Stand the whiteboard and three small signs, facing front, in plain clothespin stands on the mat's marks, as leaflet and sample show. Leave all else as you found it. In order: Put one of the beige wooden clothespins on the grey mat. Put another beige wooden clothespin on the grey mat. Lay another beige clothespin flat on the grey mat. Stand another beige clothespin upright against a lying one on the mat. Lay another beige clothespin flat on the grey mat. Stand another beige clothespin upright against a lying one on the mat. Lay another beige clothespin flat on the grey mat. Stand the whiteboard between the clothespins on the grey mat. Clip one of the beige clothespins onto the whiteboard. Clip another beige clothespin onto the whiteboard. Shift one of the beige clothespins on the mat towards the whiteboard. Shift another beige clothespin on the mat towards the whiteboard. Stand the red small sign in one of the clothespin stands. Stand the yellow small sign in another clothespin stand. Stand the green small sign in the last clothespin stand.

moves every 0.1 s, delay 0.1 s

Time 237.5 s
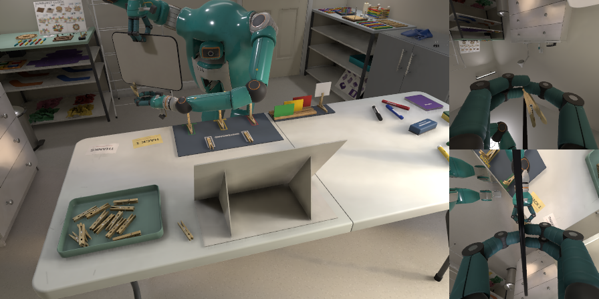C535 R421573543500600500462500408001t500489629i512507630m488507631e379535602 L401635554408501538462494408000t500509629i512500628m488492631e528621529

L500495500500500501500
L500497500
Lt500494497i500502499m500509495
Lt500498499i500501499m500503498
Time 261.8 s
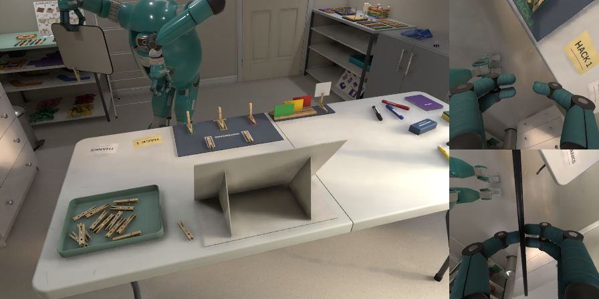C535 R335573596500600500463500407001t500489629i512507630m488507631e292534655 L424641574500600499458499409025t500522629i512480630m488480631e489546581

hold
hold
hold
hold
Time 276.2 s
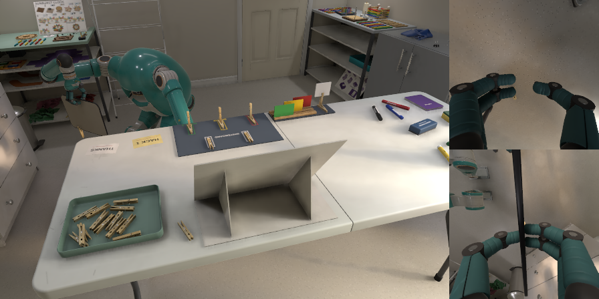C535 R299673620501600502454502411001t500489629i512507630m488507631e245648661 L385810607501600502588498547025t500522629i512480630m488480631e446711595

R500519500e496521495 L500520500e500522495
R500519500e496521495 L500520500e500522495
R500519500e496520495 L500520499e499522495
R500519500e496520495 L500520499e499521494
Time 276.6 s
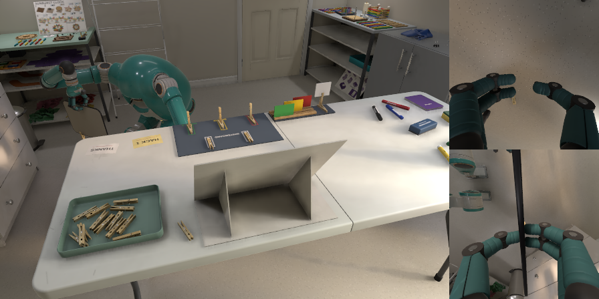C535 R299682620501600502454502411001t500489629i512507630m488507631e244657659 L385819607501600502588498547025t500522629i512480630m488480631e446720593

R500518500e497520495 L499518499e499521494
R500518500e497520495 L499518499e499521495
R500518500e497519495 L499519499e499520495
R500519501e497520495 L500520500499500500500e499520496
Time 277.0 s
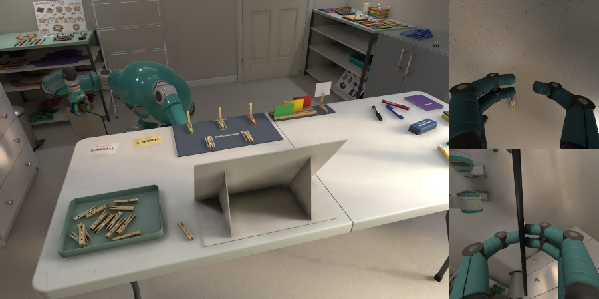C535 R299690620501600502454502411001t500489629i512507630m488507631e242666656 L385827607501600502588498547025t500522629i512480630m488480631e446729590

R501519501e497520495 L500519500e499520496
R501517500499500500500e498519495 L500518499e499518496
R500515500e498517495 L499516499e499516496
R500511501e499514496 L499512500e499513496
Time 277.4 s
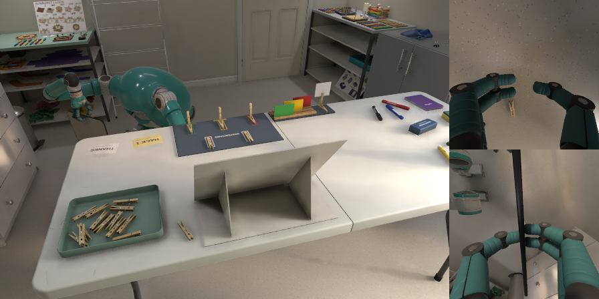C535 R299698620501600501454501411001t500489629i512507630m488507631e241674654 L385835606501600501588499547025t500522629i512480630m488480631e445737588

R501507501 L500508500e499507497
R501504500
hold
L500501500
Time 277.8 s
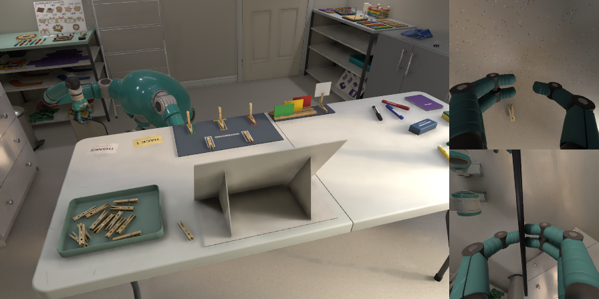C535 R299701621501600501454501411001t500489629i512507630m488507631e241676654 L385838606501600501588499547025t500522629i512480630m488480631e445739588

hold
hold
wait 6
L502502490500499500500
L505505478500498500500
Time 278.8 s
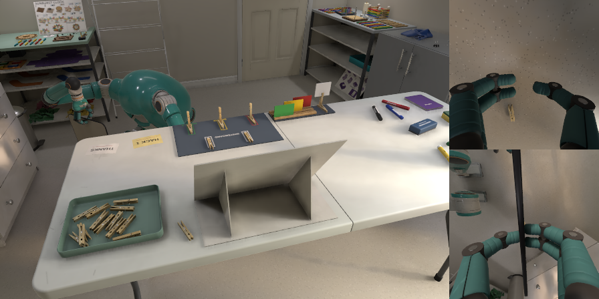C535 R299701621501600501454501411001t500489629i512507630m488507631e241676654 L385838605501600501588499547025t500522629i512480630m488480631e445739587

L507507468500497501500
L508508463500496501500
L509509460499496500500
L509509459499496500500
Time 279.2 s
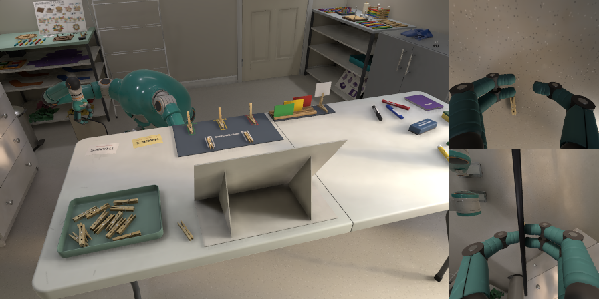C535 R299701621501600501454501411001t500489629i512507630m488507631e241676654 L389842589500600500585499552025t500522629i512480630m488480631e445735584

L509509460500496501500
L509510461500496501500
L508512466500497500500
L506515475500498500500
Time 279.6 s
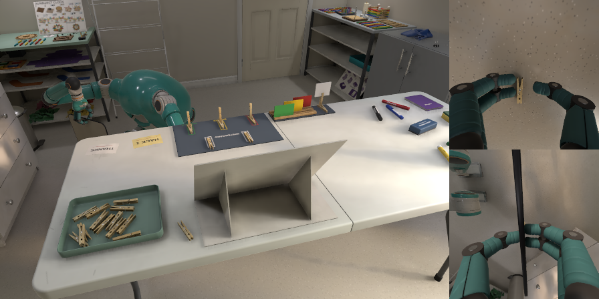C535 R299701621501600501454501411001t500489629i512507630m488507631e241676654 L393847573500600501582500557025t500522629i512480630m488480631e443733581

L503515485499498500500
L502513494
L500507499500499500500
hold
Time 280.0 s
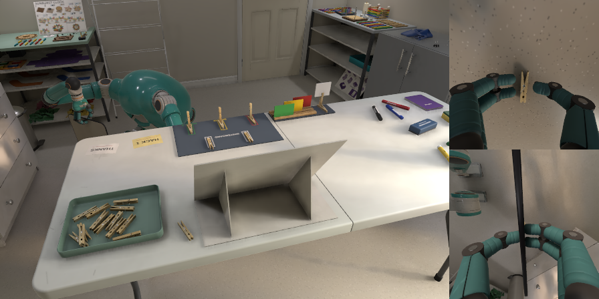C535 R299701621501600501454501411001t500489629i512507630m488507631e241676654 L394852569500600500581500558025t500522629i512480630m488480631e440736582

hold
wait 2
L501501501
L501503500
L500505500500501500500
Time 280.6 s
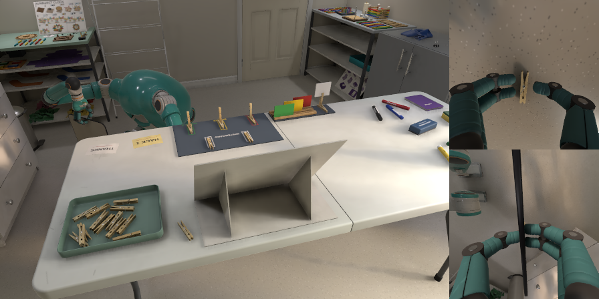C535 R299701621501600501454501411001t500489629i512507630m488507631e241676654 L394852569500600500581500559025t500522629i512480630m488480631e440736582

L500505500
L500505500
L501505499
L500505499
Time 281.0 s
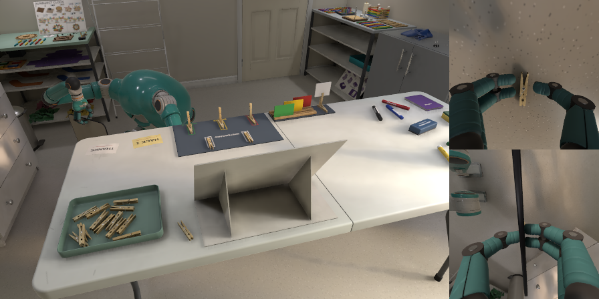C535 R299701621501600501454501411001t500489629i512507630m488507631e241676654 L394854569500600500581500558025t500522629i512480630m488480631e439737582

L500505500500501500500
L500505500
L500505500
L501505500
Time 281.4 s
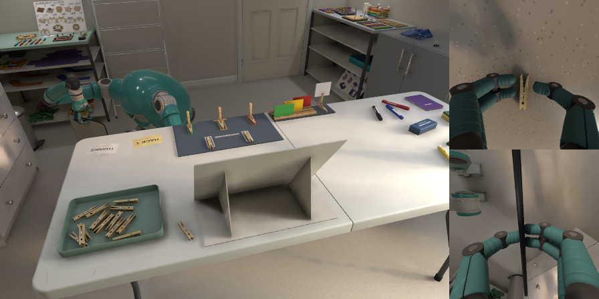C535 R299701621501600501454501411001t500489629i512507630m488507631e241676654 L394856569500600500582500557025t500522629i512480630m488480631e437739583

L501505500
L500505500
L500505500
L500506500
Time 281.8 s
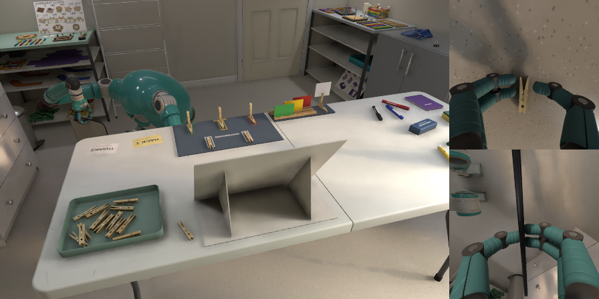C535 R299701621501600501454501411001t500489629i512507630m488507631e241676654 L394859569500600500582500557025t500522629i512480630m488480631e436740584

L500506500
L500506499
L500505500
L500505500
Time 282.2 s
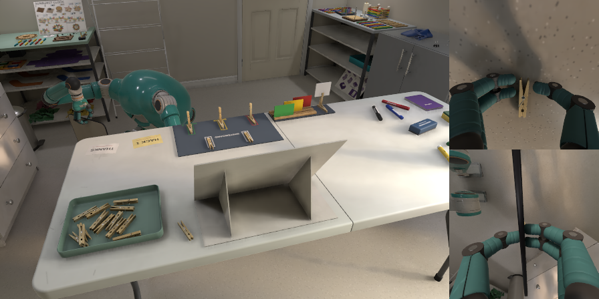C535 R299701621501600501454501411001t500489629i512507630m488507631e241676654 L394861569500600500582500557025t500522629i512480630m488480631e434742585

L500506500
L500500500
Lt500499501i500500501
hold
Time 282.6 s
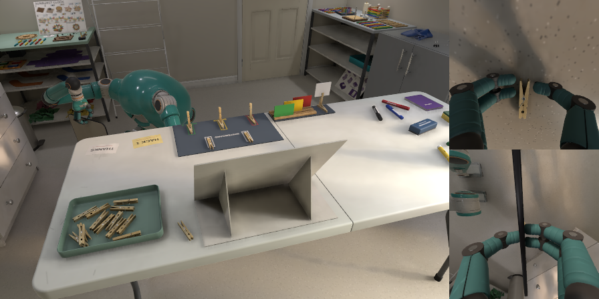C535 R299701621501600501454501411001t500489629i512507630m488507631e241676654 L394861568500600500582500557025t500522629i512480631m488480631e434742585

hold
L500500500
hold
L500500500500501500500t500499500
L501500499
Lt500495500i500505500m500505500
hold
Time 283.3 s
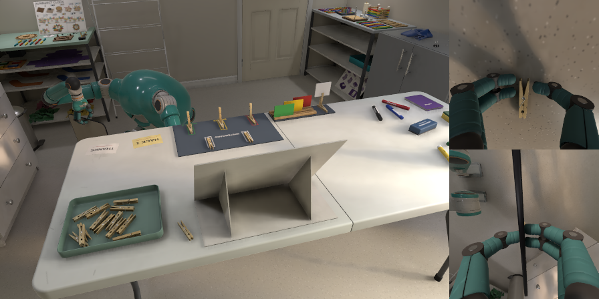C535 R299701621501600501454501411001t500489629i512507630m488507631e241676654 L394861568500600500582500557023t500521629i512480631m488480631e434742585

Lt500496500i500505500m500505500
Lt500497500i500505500m500505500
Lt500497500i500505500m500505500
Lt500497500i500505500m500505500
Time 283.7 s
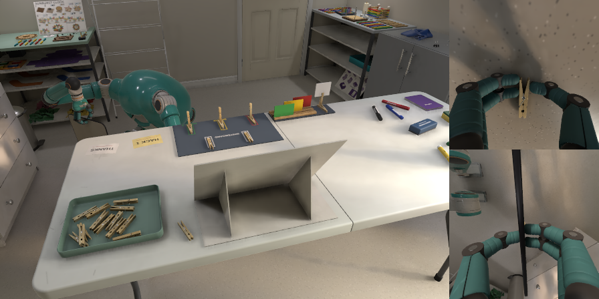C535 R299701621501600501454501411001t500489629i512507630m488507631e241676654 L394861568500600500582500557013t500516630i512486631m488486631e434742585

Lt500500499i500501499m500501499
Lt500498498i500502498m500502498
Lt500496496i500503497m500503497
Lt500495497i500504498m500504498
Lt500495497i500505498m500505498
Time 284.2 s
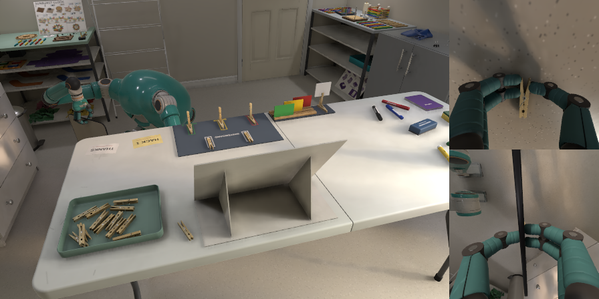C535 R299701621501600501454501411001t500489629i512507630m488507631e241676654 L394861568500600500582500557010t500515628i512488630m488488630e434742585

Lt500495498
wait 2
Ri500486491 L499489501
L498478505
L496475516
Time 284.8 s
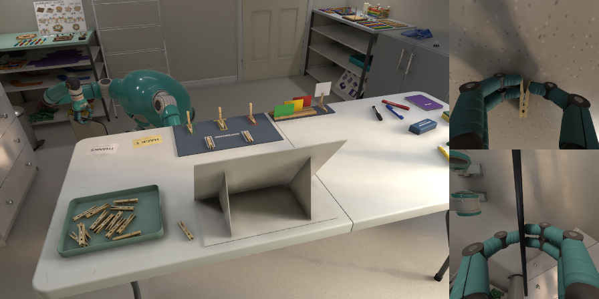C535 R299701621501600501454501411001t500489629i512507630m488507631e241676654 L394858569500600500582500557010t500515629i512488630m488488630e437739583

L492478529
L490482537
L489484539
L489486539
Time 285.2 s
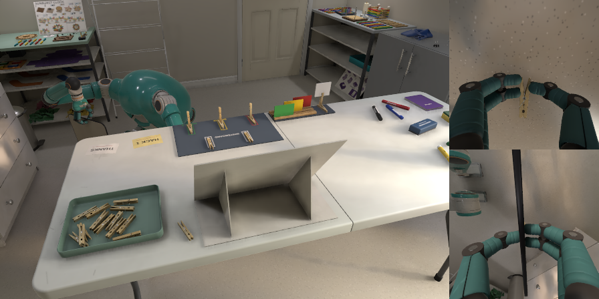C535 R299701621501600501454501411001t500489629i512507630m488507631e241676654 L391850579500600500582500557010t500515629i512488630m488488630e442737584

L489486539
L489486540
L489486539
L490488536
